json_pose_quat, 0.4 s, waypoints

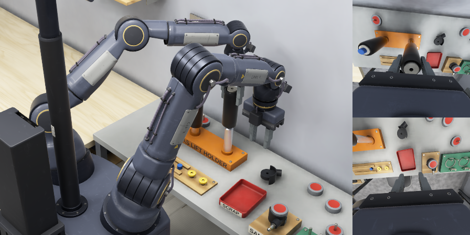R 445 -279 253, 0 0 -100, 0 -100 0, 39. L 560 -79 252, 0 0 -100, -1 -100 0, 50. Base. Camera -648 -991 1240, 59 56 -58, 70 -72 1
{"right": {"position": [0.445, -0.279, 0.253], "rotation": [0.001, -1.000, 0.001, 0.001], "gripper": 0.039}, "left": {"position": [0.560, -0.079, 0.252], "rotation": [0.002, 1.000, -0.003, 0.000], "gripper": 0.050}, "base": [0.000, 0.000, 0.000]}

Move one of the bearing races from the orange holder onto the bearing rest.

{"right": {"position": [0.448, -0.273, 0.254], "rotation": [0.000, -1.000, 0.001, 0.001]}, "left": {"position": [0.557, -0.073, 0.353], "gripper": 0.040}}
